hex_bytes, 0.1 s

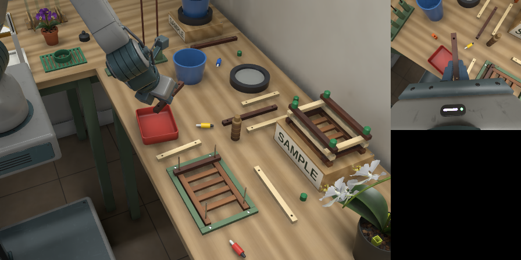R -69 673 820, 28 83 49, 88 -1 -48, 13. Base. Camera 828, 1 69 72, 100 -1 0

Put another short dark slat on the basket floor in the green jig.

77D90F7AE795800885FFF800800800
